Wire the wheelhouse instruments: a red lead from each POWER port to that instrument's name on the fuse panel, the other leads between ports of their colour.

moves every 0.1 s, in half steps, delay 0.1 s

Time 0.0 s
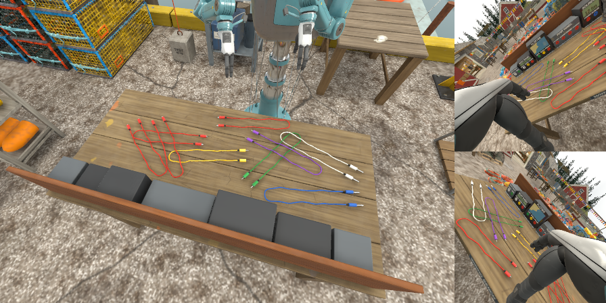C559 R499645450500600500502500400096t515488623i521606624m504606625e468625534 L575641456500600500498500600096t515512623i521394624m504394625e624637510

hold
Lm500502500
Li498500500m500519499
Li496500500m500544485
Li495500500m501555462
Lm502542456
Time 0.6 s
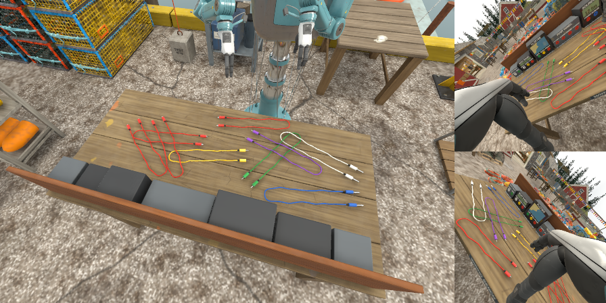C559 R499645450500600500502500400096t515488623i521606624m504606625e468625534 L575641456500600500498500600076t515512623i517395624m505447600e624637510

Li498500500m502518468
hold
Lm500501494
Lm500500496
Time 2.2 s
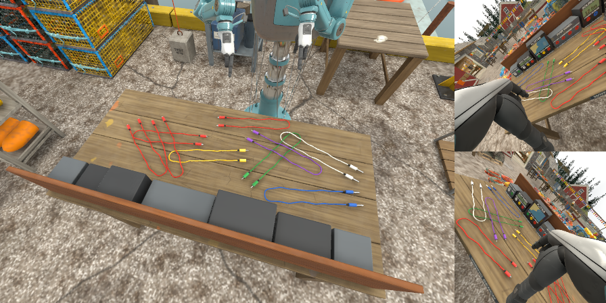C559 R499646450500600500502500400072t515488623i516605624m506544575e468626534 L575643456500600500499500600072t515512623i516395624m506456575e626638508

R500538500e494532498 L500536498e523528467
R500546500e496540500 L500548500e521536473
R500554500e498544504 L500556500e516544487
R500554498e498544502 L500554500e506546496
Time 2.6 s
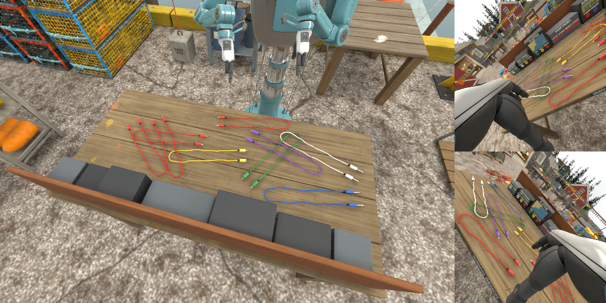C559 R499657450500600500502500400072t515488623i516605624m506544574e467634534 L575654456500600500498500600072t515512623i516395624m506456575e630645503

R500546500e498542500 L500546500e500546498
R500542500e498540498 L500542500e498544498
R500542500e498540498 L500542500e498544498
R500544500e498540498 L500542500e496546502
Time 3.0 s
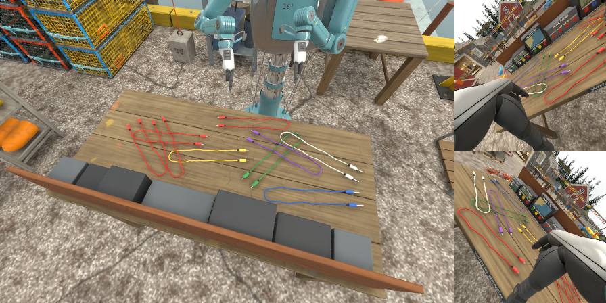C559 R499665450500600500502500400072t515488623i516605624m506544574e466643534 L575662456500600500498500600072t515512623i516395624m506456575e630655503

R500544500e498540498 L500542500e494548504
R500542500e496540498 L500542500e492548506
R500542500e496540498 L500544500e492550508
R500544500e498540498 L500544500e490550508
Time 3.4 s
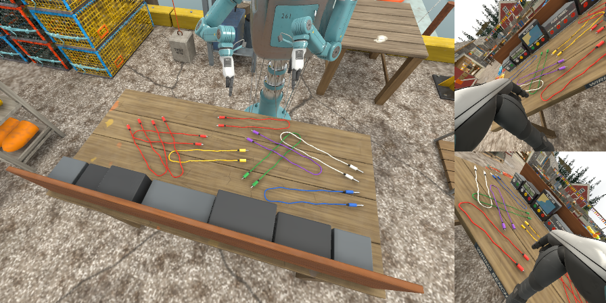C559 R499675450500600500502500400072t515488623i516605624m506544574e466652534 L575672456500600500499500600072t515512623i516395624m506456575e629666504

R498542500e498542498 L500542500e490548508
R498542500e498540498 L500542500e490548508
R500542500e496538498 L500542500e492548506
R502536500e494538496 L500536500e490546502
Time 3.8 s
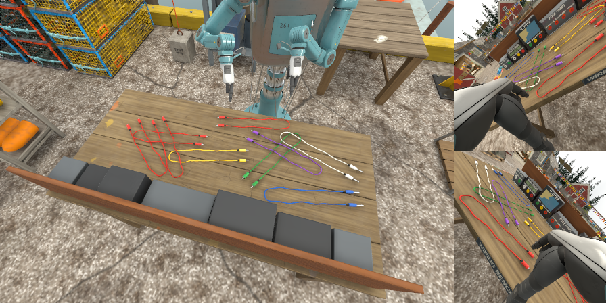C559 R499684450500600500502500400072t515488623i516605624m506544574e465661534 L575681456500600500498500600072t515512623i516395624m506456575e627676506

R500524500e494532492 L500524500e488540496
L500512500e492522498
hold
hold
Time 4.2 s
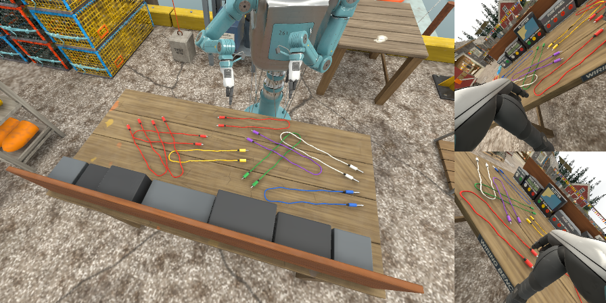C559 R499687450500600500502500400072t515488623i516605624m506544574e464665533 L575684456500600500498500600072t515512623i516395624m506456575e625681505

hold
L500502500
hold
B501499500
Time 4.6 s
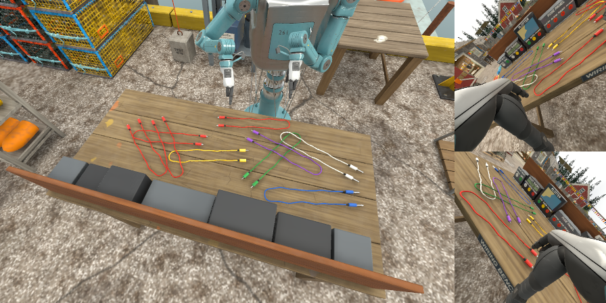C559 R499687450500600500502500400072t515488623i516605624m506544574e464665533 L575684456500600500498500600072t515512623i516395624m506456575e625681505

B505496498
R500502500 B512490494
B520484490
B527478487
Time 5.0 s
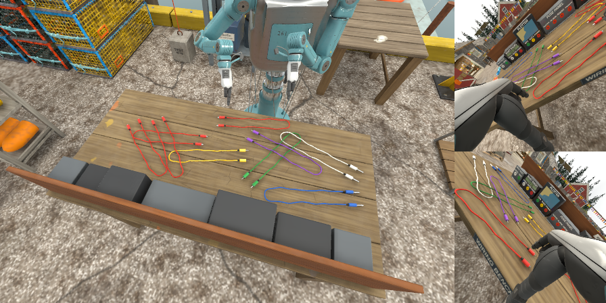C559 R494687447500600500500500400072t515488623i516605624m506544574e460665530 L569684452500600500500500600072t515512623i516395624m506456575e621681500

B533473484
B538468481
B542464479
B546461477
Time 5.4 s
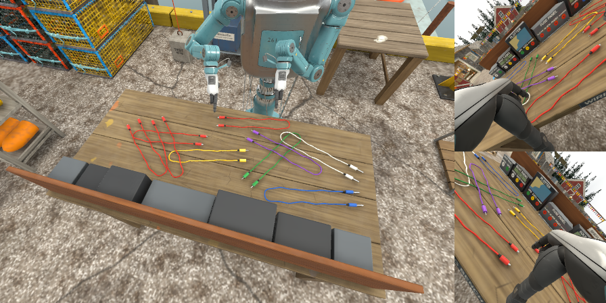C559 R471687433500600500493500400072t515488623i516605624m506544574e446665520 L547684433500600500507500600072t515512623i516395624m506456575e604681480

B549458476
B550457475
B550457475
B550458475
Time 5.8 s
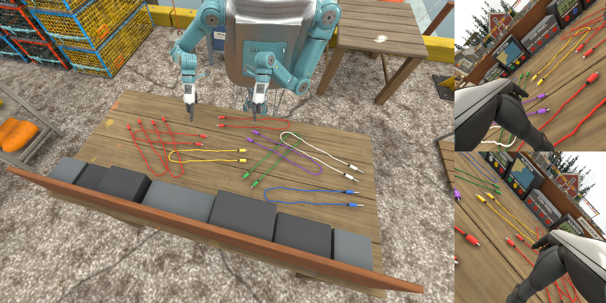C559 R447687420500600500487500401072t515488623i516605624m506544574e425665508 L523684415500600500514500599072t515512623i516395624m506456575e580681456

B548459476
B545462478
B541465480
B537469482
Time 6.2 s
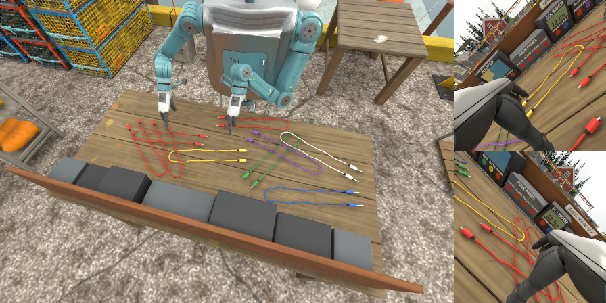C559 R419687408500600500479500402072t515488623i516605624m506544574e406665498 L494684397500600500521500598072t515512623i516395624m506456575e557681435

B531474484
B525480488
B518485491
B511491495
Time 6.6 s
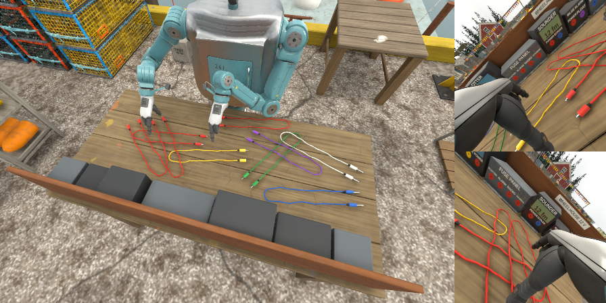C559 R405687403500600500476500403072t515488623i516605624m506544574e394665493 L480684390500600500525500597072t515512623i516395624m506456575e543681425

hold
hold
hold
hold
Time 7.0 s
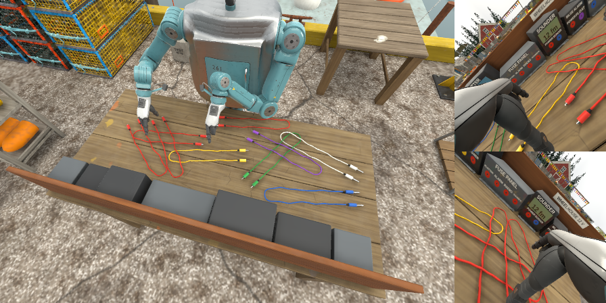C559 R406687404500600500475500403072t515488623i516605624m506544574e394665493 L480684390500600500525500597072t515512623i516395624m506456575e542681424

hold
hold
hold
R500494492504506490500t500503501i500497501 Lt500497501i500503501
R499488482509512478500t500509501i499492501 Lt500491501i500508501
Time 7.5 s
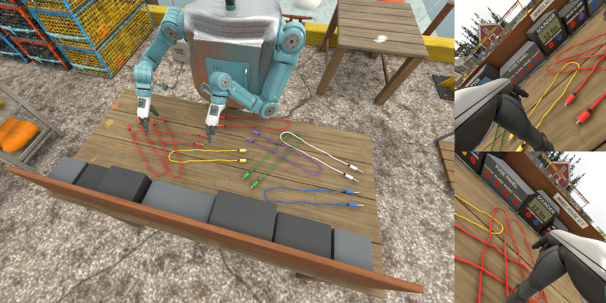C559 R405687403503600501474502403071t515488623i516605624m506544574e393665491 L480684390500600500525500597071t515512623i516395624m506456575e542681424

R499480470511520464500t500511501i499489501 Lt500489501i500511501
R499476462514526452500t500511501i500488500 Lt500489501i500512500
R499472458512532448500t500510498i500487492 Lt500490497i499513491
R499470456512536446500t500511491i500487485 Lt500489491i500513485
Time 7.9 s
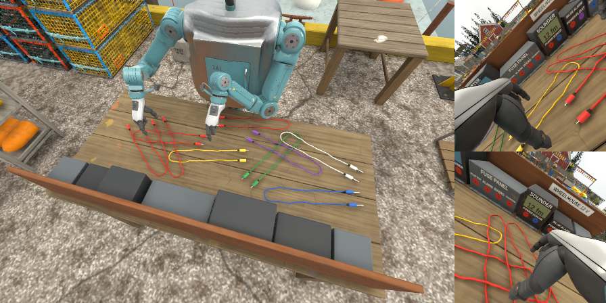C559 R406682397530595507463518409052t515500625i515591625m506544574e393667478 L480684390500600500525500597053t515500625i516409625m506456575e542681424

R499472458510538446500t500512485i501489484e504504448 Lt500488485i501511484
R501472458506540446500t500510485i501491490e499498464 Lt500490485i501510490
R501472458504544448500t501509489i502490496e509506470 Lt501490490i501510496
R499474460504544452500t501511495i501491499 Lt501488495
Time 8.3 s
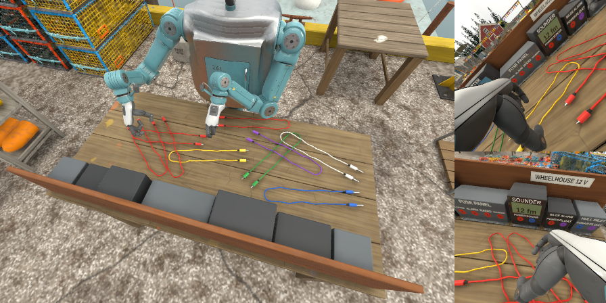C559 R408675387565576498450541424030t516515610i516576608m506544574e394668468 L480684390500600500525500597030t516485609i516425608m506456575e542681424

R501478468501538462500t501508498 Li501505500
R501486478501528472500t500504500i500497500 Lt500497499i500503500
R500492488500514486500 Li500502500
Lt500501500
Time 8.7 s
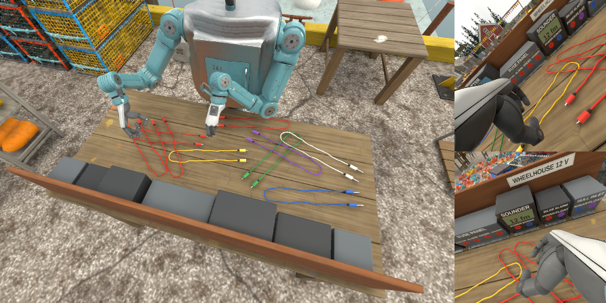C559 R409670381580557481446556438017t516524607i517568608m506544574e398671464 L480684390500600500525500597017t516476606i517432608m506456575e542681424

Rt501502500 Lt501499500
Rt500501499i500497499 Lt501496499i501506498m500500498
Rt501508497i502491496m500500498 Lt500499500i500501500m500500499
Rt500500499i500499499m501500500 L500502498t500496499i500504499
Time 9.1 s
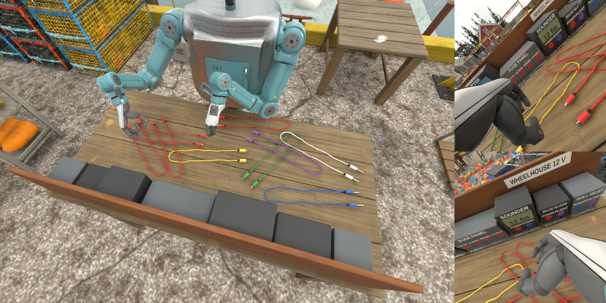C559 R409670380580557481446556438013t517526606i518565607m506544574e398671464 L480684390500600500525500597013t517474606i518435607m506456573e542681424

Rt500500501i499503501m500500501 L504506492502498502500t500500501i500497501m500500501
Ri499505502 L515514482506494504500e520502491
L525522471510490506500e535502481
L535530457512486508500e549502476
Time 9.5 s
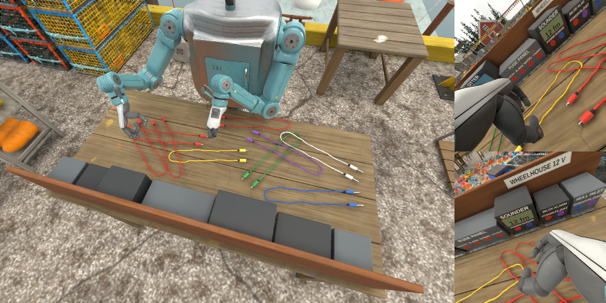C559 R409670381580557481445556438014t517526607i517567607m506543574e398671464 L483687386497600504521497598014t517474607i518433607m506456574e546682422

L546536448516484513500e563500474
L560538440517480517500e579496473
L572536434519476519500e591490471
L582528433521474523500e601482471
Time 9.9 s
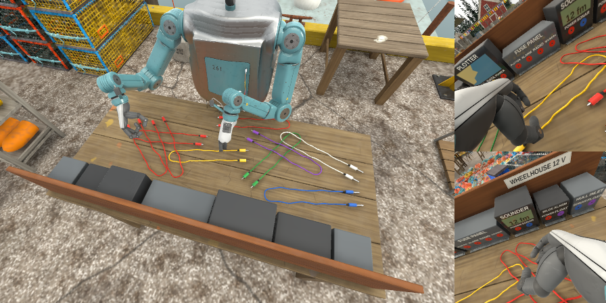C559 R409670380580557481445556438014t517526607i517567607m506544574e397671464 L496695373483597517506484599015t517474607i518432608m506456574e562681416

L590516431521472525500e607474474
L596506435521470527500e613464478
L598498445523472529500e615456486
L596494457523478529500e614448496
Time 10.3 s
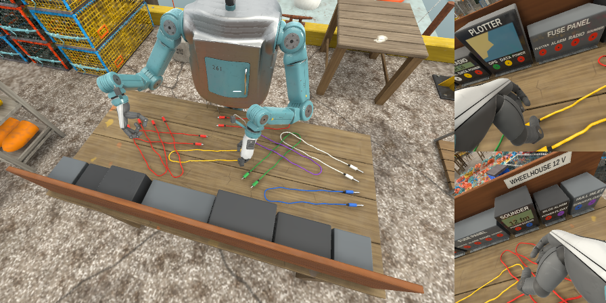C559 R409671380580557481446556438014t517526607i517567607m506544574e398671464 L513696361462589525492470595015t517474607i518432608m506456574e585674411

L591486467521482527500e608440502
L585476473519482527500e600432505
L577462473517480527500e592428507
L571452472513480526500e580428509
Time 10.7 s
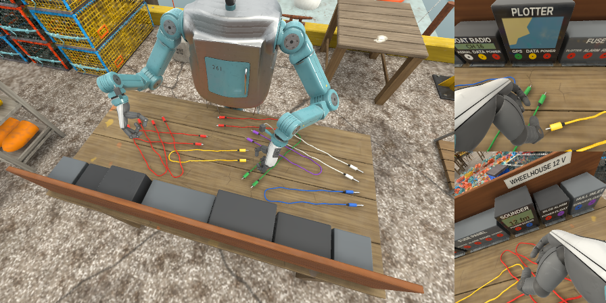C559 R409670380580557481446556438014t517526607i517567607m506544574e398671464 L531690355442576530486454588015t517474607i518432608m506456574e607660412

L561442472511480526500e568430508
L551438474509480524500e556432508
L543440475505482520500e544438507
L533448479503486516500e532450507
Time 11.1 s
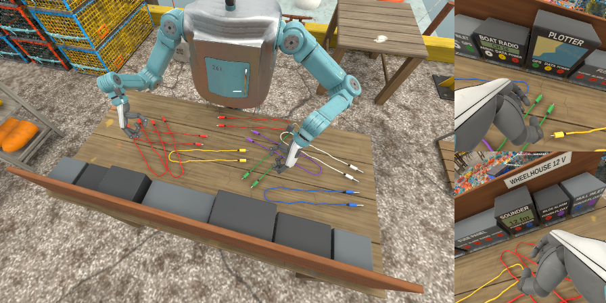C559 R409670380580557481446556438014t517526607i517567607m506544574e397671464 L542677349426562525482446583015t517474607i518432608m506456574e619645414

L523460485504490514500e522462505
L514474490502492508500e514476502
L506486494500496504500e506488500
hold
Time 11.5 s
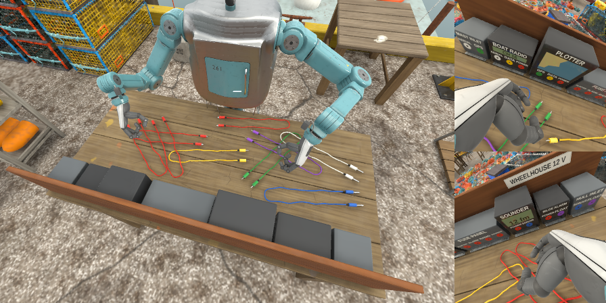C559 R409671380580557481446556438014t517526607i517567607m506544574e397671464 L545671346420557521481444581015t517474607i518432608m506456574e623640415

hold
hold
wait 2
R502504502498486502500
R506508502496470506500
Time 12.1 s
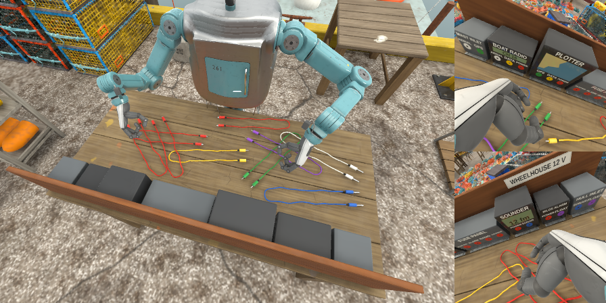C559 R409671381580557484447555435014t517526607i517567607m506544574e397670464 L545671346420557521482444581015t517474607i518432608m506456574e623640415

R510514500494450510500
R514518500492434512500
R514520500490426512500e467464475
R514520502488424510500e471464469
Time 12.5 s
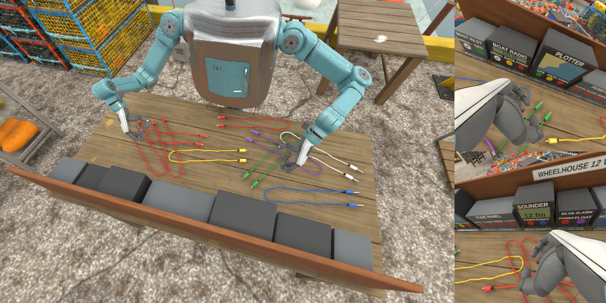C559 R411675382576563515477548415014t517526607i517567607m506544574e392665460 L545671346420557521482444581015t517474607i518432608m506456574e623640415

R516520503486424510500e479468463
R518520503484424507500e483470461
R516520501482424505500e485470459
R516520503482426503500e491470458
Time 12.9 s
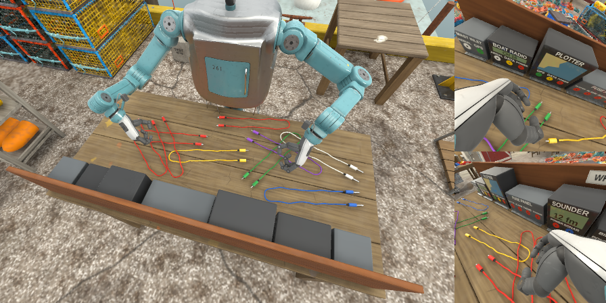C559 R414680384551571548531536412014t517526607i517567607m506544574e388658451 L545671346420557521482444581015t517474607i518432608m506456574e623640415

R518520503482426501500e493468456
R518520503482426499500e495466456
R518522503482426497500e502472454
R518520505482426495500e508474452
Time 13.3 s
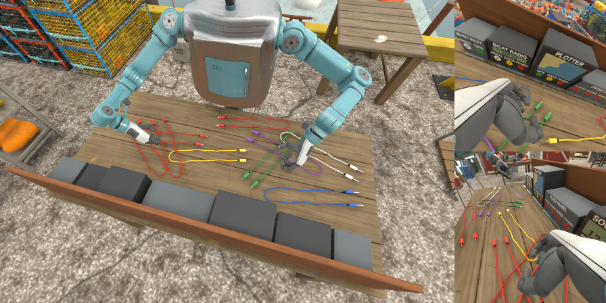C559 R417685385522578558574526438014t517526607i517567607m506544574e388652442 L545671346420557521482444581015t517474607i518432608m506456574e623640415

R518520505484424493500e510472452
R518520505484426491500e508466452
R518522505486426488500e514470454
R518520505488426488500e520472453
